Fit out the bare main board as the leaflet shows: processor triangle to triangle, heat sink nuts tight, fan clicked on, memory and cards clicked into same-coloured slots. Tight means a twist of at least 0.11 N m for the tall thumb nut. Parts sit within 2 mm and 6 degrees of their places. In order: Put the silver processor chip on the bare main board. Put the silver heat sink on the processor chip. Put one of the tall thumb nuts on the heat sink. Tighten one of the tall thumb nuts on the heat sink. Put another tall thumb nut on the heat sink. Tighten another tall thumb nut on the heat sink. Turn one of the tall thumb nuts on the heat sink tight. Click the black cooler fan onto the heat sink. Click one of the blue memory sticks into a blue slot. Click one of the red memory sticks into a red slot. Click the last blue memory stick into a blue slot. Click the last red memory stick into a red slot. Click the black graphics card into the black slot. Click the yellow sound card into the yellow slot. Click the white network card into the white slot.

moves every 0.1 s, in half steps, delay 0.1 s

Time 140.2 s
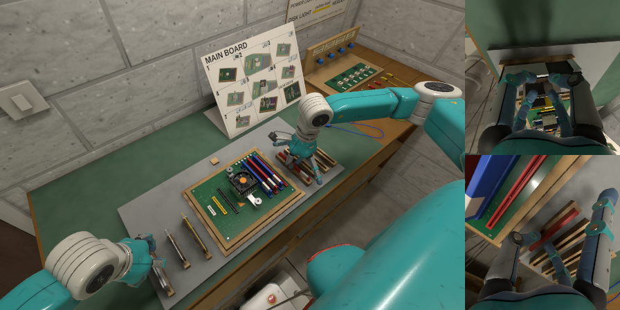C552 R545656356495600496578507562013t500487623i593500611m500513623r404500608e621602364 L450643283508596527401504516029t500521623i521500623m500479623r479500623e415580204

Rt500505500m500495500
Rt500505500m500495500
Rt500500499m500495500
Rt500502499m500498499
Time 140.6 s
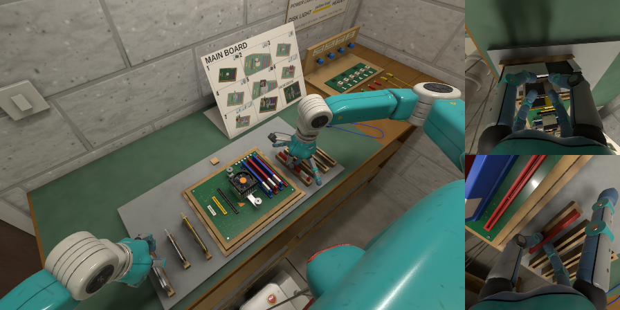C552 R545657356495600496578507562004t500492624i593500611m500509623r404500608e621602364 L449643283508596527401504516029t500521623i521500623m500479623r479500623e415580204

Rt500512493i502500499m500484490r502500502
R501490498t500522485i499500501m500473477r505500504
R501480498t500527479i496500503m500466468
R501466498i494500504m500467469r505500504
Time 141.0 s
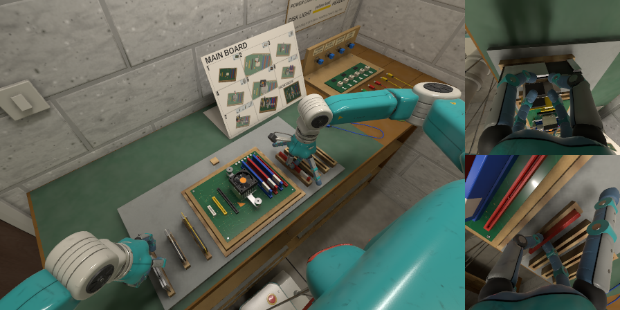C552 R545657356495600496578507562000t500493623i594500611m500507623r405500610e621602364 L449643284508596527401504516029t500521623i521500623m500479623r479500623e415580204

R498460496t500525480i495500504r505500504
R482460494i494500504r505500504
R467466490i494500504r506500504
R445480483r506500504
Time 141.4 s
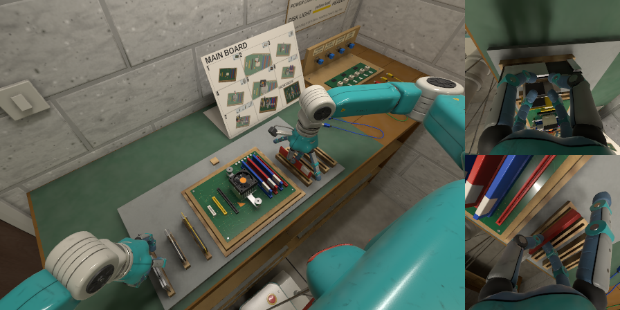C552 R544649356495600496578507562000t500494622i588500615m500506622r411500615e619599366 L450643283508596527401504516029t500521623i521500623m500479623r479500623e415580204

R432492481i495500503r505500503
R438498484i496500502r505500503
R456500488
R479498492i497500501r503500502
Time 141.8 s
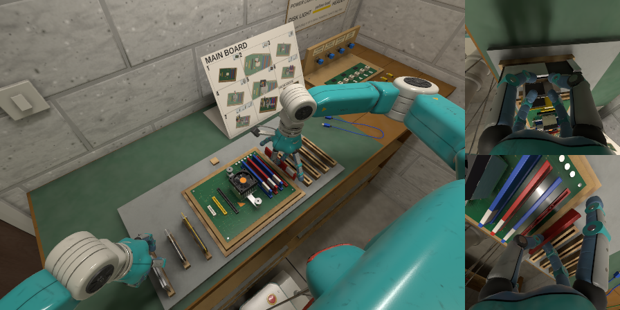C552 R531647353495600496578507562000t500494622i581500619m500506622r418500619e606600366 L449643283508596527401504516029t500521623i521500623m500479623r479500623e415580204

Ri497500501
Ri496500502
hold
R501498498r499500499
R495500497
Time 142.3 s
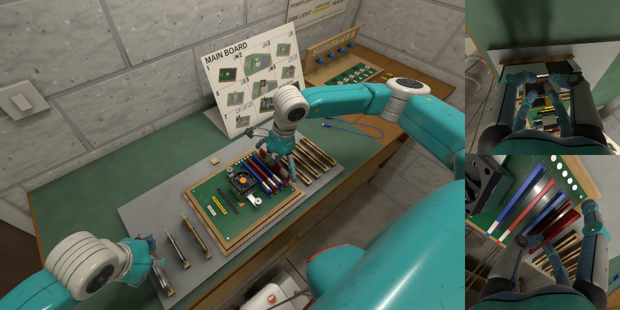C552 R528647352495600496578507562000t500494622i576500622m500506622r420500621e603600366 L450643284508596527401504516029t500521623i521500623m500479623r479500623e415580204

R491502495500498500500
R493502496r502500501
R497502498
R501502498
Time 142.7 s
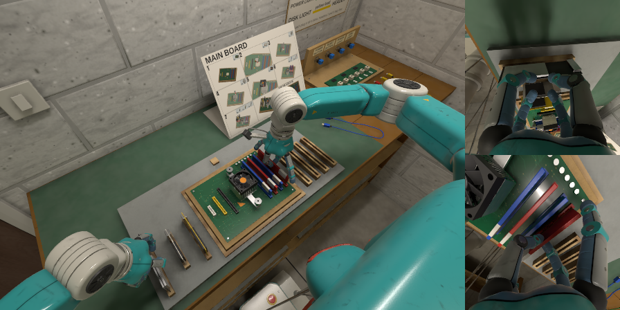C552 R527648351495600496578507563000t500494622i576500622m500506622r420500620e601600366 L449643283508596527401504516029t500521623i521500623m500479623r479500623e415580204

R501502498
R501502498
R501504498
R501504498
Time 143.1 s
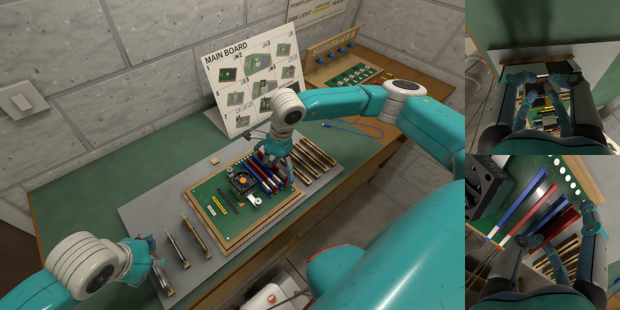C552 R527649351495600496578507563000t500494622i576500622m500506622r422500621e601601366 L449643283508596527401504516029t500521623i521500623m500479623r479500623e415580204

R500504500
hold
R501498498
hold
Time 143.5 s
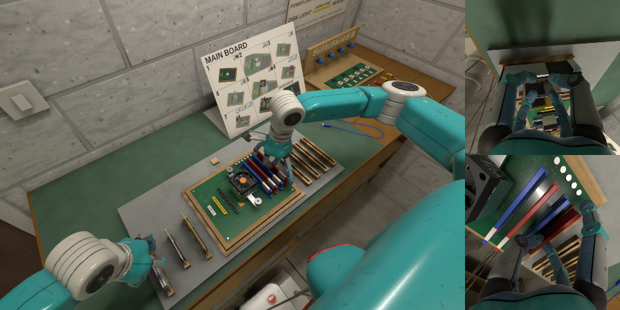C552 R527651351495600496578507563000t500494622i576500622m500506622r422500621e601602366 L450643283508596527401504516029t500521623i521500623m500479623r479500623e415580204

hold
R501504498
R501510498
R503516499
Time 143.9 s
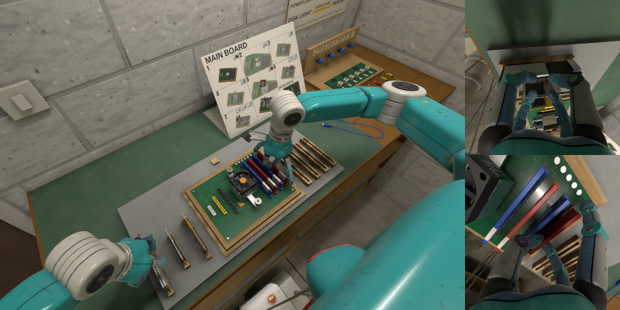C552 R527651351495600496578507563000t500494622i576500622m500506622r422500621e601602366 L450643283508596527401504516029t500521623i521500623m500479623r479500623e415580204

R503520499
R503524499
R503526499
R504526500
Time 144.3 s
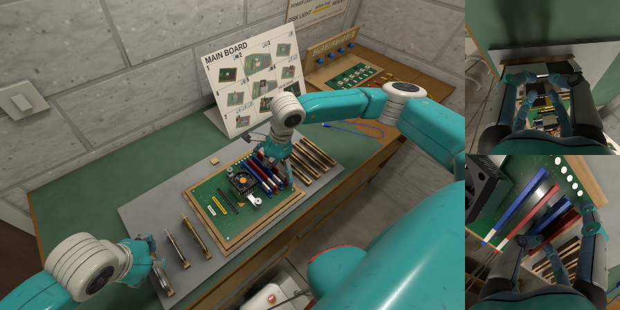C552 R526651351494600496578507563000t500494622i576500622m500506621r422500621e601602366 L450643283508596528401504516029t500521623i521500623m500479623r479500623e415580204

R504526500499500497500
R504518500
R504506500
R503498499
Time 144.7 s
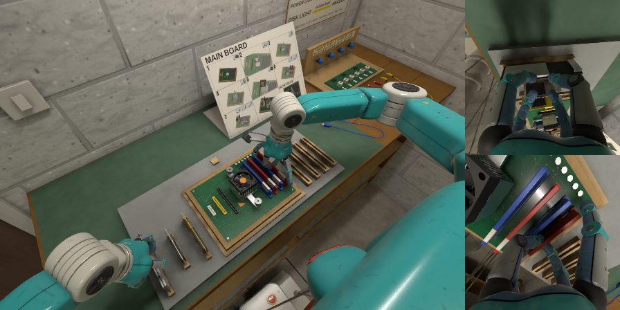C552 R526651351494600496577507563000t500494622i576500622m500506621r422500621e601602366 L450643283508596527401504516029t500521623i521500623m500479623r479500623e415580204

R503492499
R503492499
hold
hold
R503492499t500514491m500481487 L499508502503500499500
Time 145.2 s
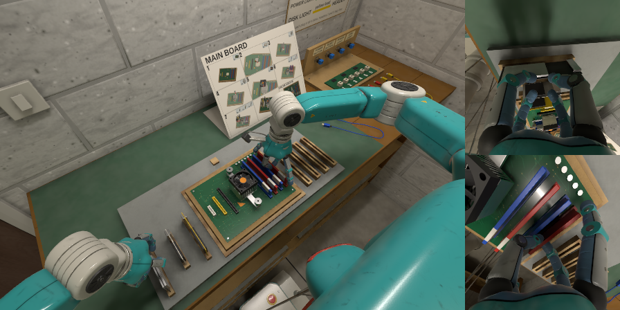C552 R526651351495600496578507563000t500494622i576500622m500506621r422500621e601602366 L449643284508596527401504516029t500521623i521500623m500479623r479500623e415580204

Rt500501500m500499500 L496520502
R503490499t500499500m500501500 L499524502
R503488499t500498499m500502499 L502520501
R501484498t500498499m500502499 L503516499
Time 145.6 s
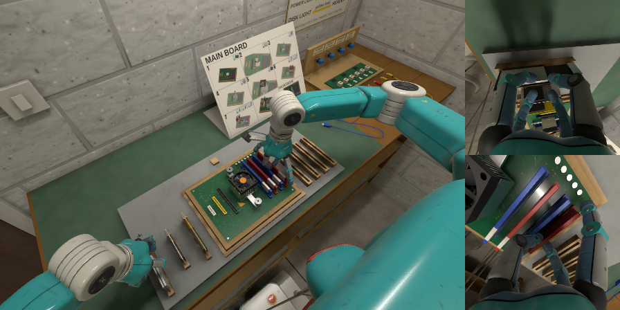C552 R527650351495600496578506563003t500491624i576500622m500508623r422500621e601601366 L449647284509595528401504516029t500521623i521500623m500479623r479500623e415582204

R504476500t500502499m500499500 L501510498t500496500i495500500m500504500r505500500
R521466508506500501500t500493500i506500497m500508501r495500497 L499504497t500495500i494500500
R542458516510500503500t500484500i512500493m500517501r490500494 L501500498i494500500m500505500r506500500
R561454522513500505500i513500492r489500493 Lt500495500i494500500m500505500r506500500
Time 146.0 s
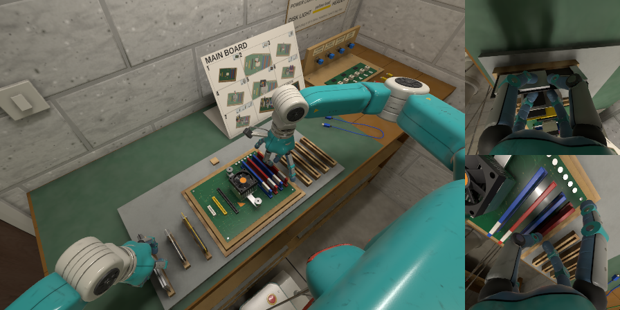C552 R528646352494600498578506563007t500489623i576500622m500509622r421500621e603599366 L449650284509595528401504516024t500518623i518500624m500481623r482500623e415584204

R574454528518500506500t500490500i512500492m500512501r489500493 Lt500495500i494500500m500505500r506500500
R581456532518500506500i509500493r491500493 L501498498t500499500i499500499m500505500r501500499
R583458533518500506500i507500495r493500494 L501496498t500496498i492500496m500506497r508500496
R584462531519500507500i505500496 L501490498t500489493i481500489m500517490r519500489
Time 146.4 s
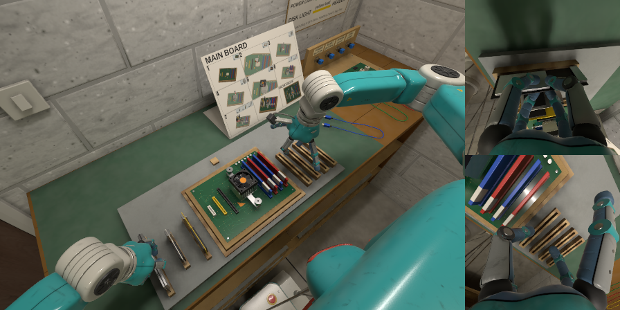C552 R543636359490599510577502563038t500474623i591500613m500525623r408500612e620591367 L449650284509595528401504516017t500515624i515500625m500484624r485500624e415584204

R579466531519502507500 L501482498t500481489i472500482m500525483r528500482
R565472524514500504500 L503468499t500481488i470500479m500526482r528500481
R548480517511500502500i502500498 L502454501
R524488510i502500498 L502440504t500483489i470500478r526500482
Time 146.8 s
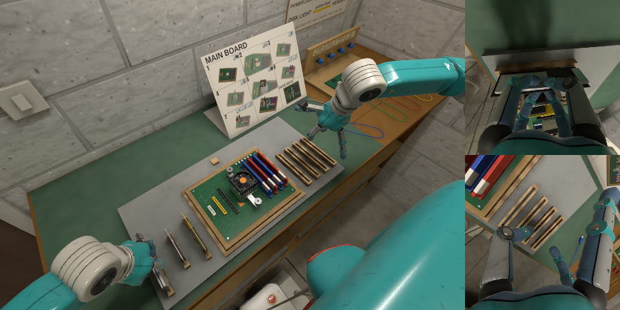C552 R560629365485596522578497563039t500474623i594500611m500526623r404500609e640582361 L449647284508596528401504516012t500512622i514500624m500487622r488500623e415582204

Ri503500497 L508432507t500485491i475500483m500520487r522500486
L527436525497500501500t500487493i478500486m500517490r519500489e500474539
R501498498 L549450547495500504500t500485491i475500483m500520487r522500486e500486579
L564468564494500506500t500483489i473500481m501522485r524500484e505498605
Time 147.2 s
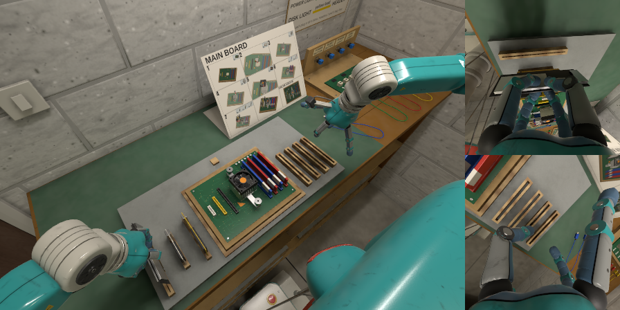C552 R562628367485596525578496563039t500474623i594500611m500526623r404500609e643580359 L451634286508596528401504516012t500513622i513500623m500488622r488500622e415576207

L570482570495500504500i472500479m501523484r525500483
L572490571495498504500
L572494571494500506500t500482489m501523485
L572498571494500506500
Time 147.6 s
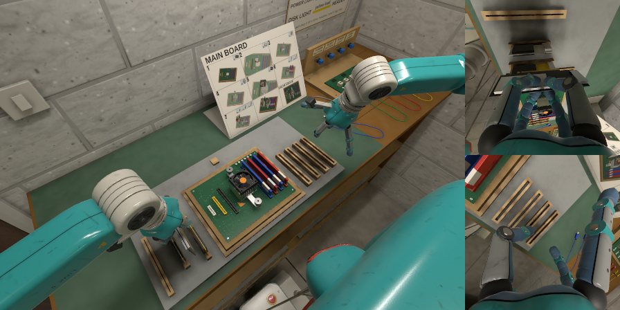C552 R563628367485596525578496563039t500474623i593500611m500526623r404500609e643580359 L466630301505597524401501515011t500513622i513500623m500488622r488500622e419577232

L572500571494500506500
L573502569497500505500
L571504568497500505500
L560516559495500504500
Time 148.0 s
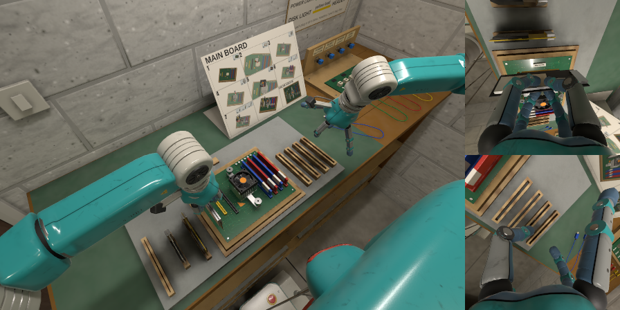C552 R563628367485596525578496563039t500474623i593500611m500526623r404500609e643580359 L482630317501598519401498515011t500513622i513500623m500488622r488500622e430578255

L548530545496500502500
L529538526499500502500
L511538509
L503524499i471501479m501523485r525501484
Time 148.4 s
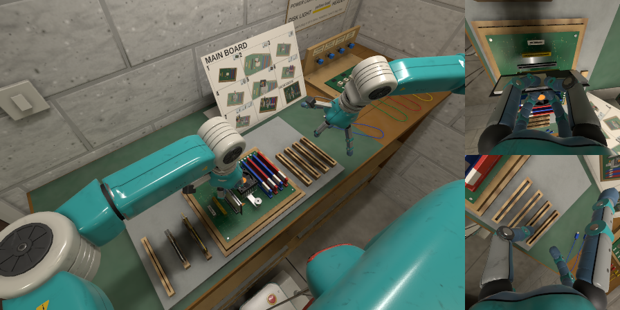C552 R563628367485596525578496563039t500474623i593500611m500526623r404500609e643580359 L492637327498599516401496516011t500513622i513500623m500488622r488500622e442581267

Li471501479m501523485r524501484
L501498498i471501479m501523485r524501484
Li471501479m502523485r524501484
Li471501479m502523485r524501484
L503500499499498502500i471501479m502523485r524501484
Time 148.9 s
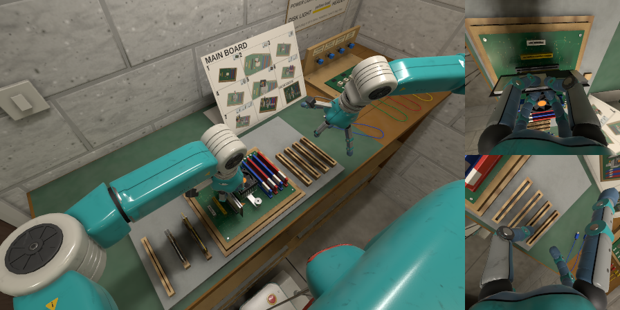C552 R563628367485596525578496563039t500474623i593500611m500526623r404500609e643580359 L492640327498599516401496515011t500513622i513500623m500488622r488500622e442583268

L505504499497496505500i471501479m502523485r524502484
L504504498i471501479m502523485r524502484
L501502498i471502479m502523485r524502484
L501504498i471502478m502523485r524502484e500496500
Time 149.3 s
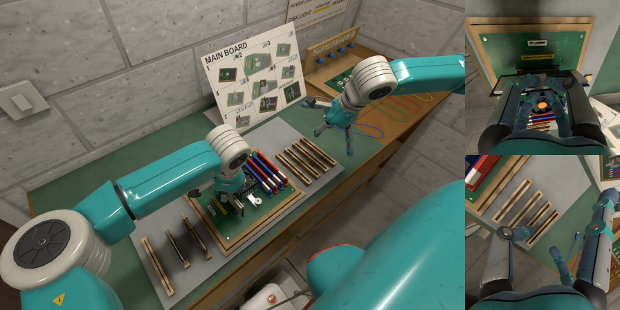C552 R563628367485596525578496563039t500474623i593500611m500526623r404500609e643580359 L493641327496599515401494514011t500513622i513500623m500488622r488500622e443583269

L501504498i471502478m502523485r524502484
L501504498i471502478m502522485r524502484
L501504498i471502478m502522485r524502484
Lt501482488i471502478m502522485r524502484
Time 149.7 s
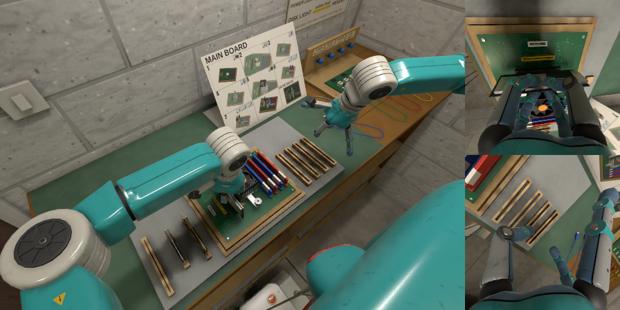C552 R563628367485596525578496563039t500474623i593500611m500526623r404500609e643580359 L493643327496599515401494514011t500513622i513500623m500488622r488500622e443583269

Li471502478m502522485r524502484
Li471502478m502522485r524502484
Lt501482488i471502478m502522485r524502484
L500498500i471502478m502522485r524502484
L500502500i471502478m503522485r524502484
L501508498t501482488i471502478m503522485r524502484
L501512498i471502479m503522486r524502485
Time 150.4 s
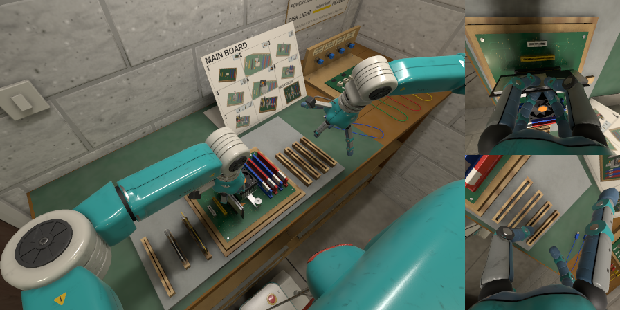C552 R563628367485596525578496563039t500474623i593500611m500526623r404500609e643580359 L493643327496599515401494514011t500512622i513500623m500488621r488500622e443583269

R500498500 L501516498i471502479m503522486r524502485
L500518500i471502479m503522486r524502485
L500520500t501482489i471502479m503522486r524502485
L501522498t500483489i472500481m500524484r526500482
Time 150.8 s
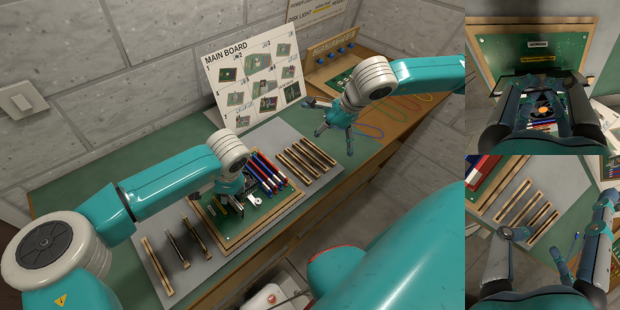C552 R563628366485596525578496563039t500474623i593500611m500526623r404500609e643580359 L493644327496599516401494514011t500512622i513500623m500488621r488500622e443584269

hold
L501514498
L501506498
L501500498
L501494498
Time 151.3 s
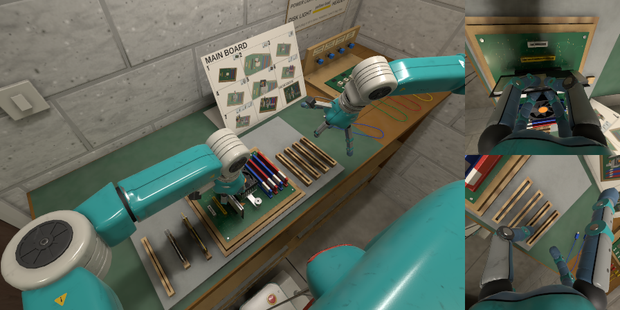C552 R563628367485596525578496563039t500474623i593500611m500526623r404500609e643580359 L493644327496599515401494514011t500512622i513500623m500488621r488500622e443584269

L501492498
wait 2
Lt500491495i485500491m500513493r514500492
L501492498t500500499i499500500m500501500r501500500
L501490498t500501500i501500500m500499500r499500500
L500490500t500502500i502500500m500498500r498500500
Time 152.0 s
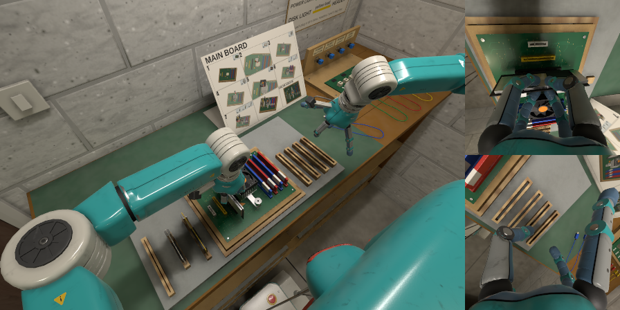C552 R563628367485596525578496563039t500474623i593500611m500526623r404500609e643580359 L493643327496599515401494514015t500514622i514500624m500486622r487500623e443583269

L500484500t500502499i502500499m500498499r498500499
L499474497t500499499i499500499m500501499r501500499
L492464486501500498500t500504500i506500499m500496500r495500500
L481458470501500494500t500504501m500495501r494500501
